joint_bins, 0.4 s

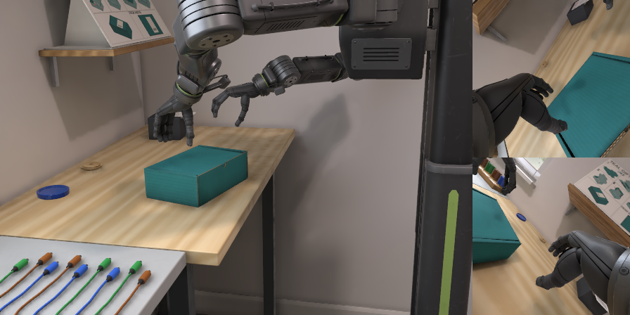R joints 2 57 -35 133 1 -44 52, 446 -171 910, 40 14 -90, 85 30 43, 52, tips 13 6 105, 18 72 105, 3 71 106, -11 71 102, -23 72 92. L joints 89 44 -113 116 42 -47 65, 490 94 915, 0 0 -100, -87 49 0, 60, tips 13 -3 104, 18 -76 105, 3 -76 105, -11 -76 102, -23 -77 91. Torso joints 756. Base. Camera 58 1258 1221, 24 -93 -28, -97 -24 -3

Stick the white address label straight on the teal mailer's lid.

86 130 185 96 92 187 159 103 128 132 128 128 123 128 128 124 128 128 124 128 128 124 128 128 128 128 128 128 128 128 190 128 128 128 128 128 128 128 128 128 128 128 128 128 128 128 128 128 128 128
